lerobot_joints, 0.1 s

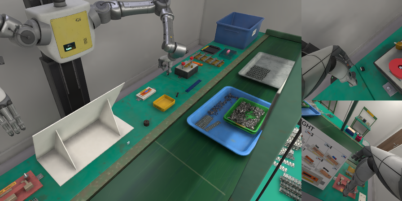R joints 9 134 -28 129 90 -20 43, 493 -501 1050, 0 0 -100, 100 0 0, 104, tips 9 -10 133, 25 112 135, 7 113 135, -11 113 131. L joints 67 76 -88 110 109 -94 -143, 443 437 803, -3 0 -100, 99 -12 -3, 12, tips 16 -31 122, 18 -71 124, 7 -47 80, -11 -43 72. Torso joints 666. Base. Camera 1193 -588 1552, -51 59 -62, 76 65 0
{"right_j1.pos": 8.9, "right_j2.pos": 134.1, "right_j3.pos": -28.2, "right_j4.pos": 129.4, "right_j5.pos": 89.6, "right_j6.pos": -20.2, "right_j7.pos": 42.9, "right_grip.pos": 100, "right_thumb_x.pos": 8.8, "right_thumb_y.pos": -10.0, "right_thumb_z.pos": 133.1, "right_index_x.pos": 24.9, "right_index_y.pos": 112.2, "right_index_z.pos": 134.9, "right_middle_x.pos": 6.5, "right_middle_y.pos": 112.7, "right_middle_z.pos": 135.3, "right_ring_x.pos": -11.4, "right_ring_y.pos": 113.1, "right_ring_z.pos": 131.3, "left_j1.pos": 67.1, "left_j2.pos": 76.2, "left_j3.pos": -88.3, "left_j4.pos": 109.5, "left_j5.pos": 108.9, "left_j6.pos": -94.4, "left_j7.pos": -143.1, "left_grip.pos": 12, "left_thumb_x.pos": 16.4, "left_thumb_y.pos": -30.5, "left_thumb_z.pos": 121.8, "left_index_x.pos": 18.1, "left_index_y.pos": -70.8, "left_index_z.pos": 123.9, "left_middle_x.pos": 7.1, "left_middle_y.pos": -47.2, "left_middle_z.pos": 79.8, "left_ring_x.pos": -11.2, "left_ring_y.pos": -43.5, "left_ring_z.pos": 71.7, "t1.pos": 666.3, "forward.pos": 0.0, "left.pos": 0.0, "turn_left.pos": 0.0}

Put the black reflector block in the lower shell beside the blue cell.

{"right_j1.pos": 8.9, "right_j2.pos": 134.1, "right_j3.pos": -28.1, "right_j4.pos": 129.4, "right_j5.pos": 89.5, "right_j6.pos": -20.2, "right_j7.pos": 42.9, "right_grip.pos": 100, "right_thumb_x.pos": 8.8, "right_thumb_y.pos": -9.9, "right_thumb_z.pos": 133.1, "right_index_x.pos": 24.9, "right_index_y.pos": 112.2, "right_index_z.pos": 134.9, "right_middle_x.pos": 6.5, "right_middle_y.pos": 112.7, "right_middle_z.pos": 135.4, "right_ring_x.pos": -11.4, "right_ring_y.pos": 113.1, "right_ring_z.pos": 131.4, "left_j1.pos": 66.8, "left_j2.pos": 76.2, "left_j3.pos": -88.5, "left_j4.pos": 109.1, "left_j5.pos": 108.0, "left_j6.pos": -94.7, "left_j7.pos": -144.6, "left_grip.pos": 12, "left_thumb_x.pos": 16.7, "left_thumb_y.pos": -30.4, "left_thumb_z.pos": 121.8, "left_index_x.pos": 18.2, "left_index_y.pos": -71.3, "left_index_z.pos": 124.2, "left_middle_x.pos": 7.0, "left_middle_y.pos": -47.3, "left_middle_z.pos": 79.2, "left_ring_x.pos": -11.2, "left_ring_y.pos": -43.5, "left_ring_z.pos": 71.8, "t1.pos": 666.3, "forward.pos": 0.0, "left.pos": 0.0, "turn_left.pos": 0.0}
